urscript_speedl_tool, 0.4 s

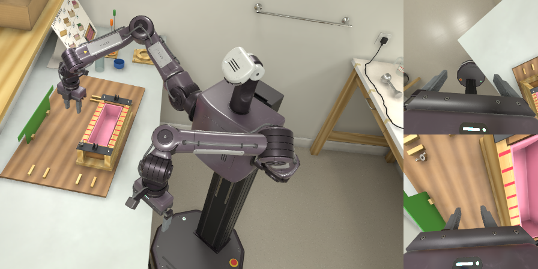R -367 1156 1259, 1 100 0, 93 -1 -37, 46. L 14 953 628, 0 100 0, -75 0 66, 110. Base. Camera 1280, 12 69 71, 99 -17 0

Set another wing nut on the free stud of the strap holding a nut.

speedl(in_tool([0.184, -0.171, 0.059, 0.01, 0.00, -0.34]), a=5) # right
rq_move(148) # right
speedl(in_tool([0.000, 0.000, 0.000, 0.00, 0.00, 0.00]), a=5) # left
rq_move(0) # left
set_base([0.000, 0.000, 0.000])
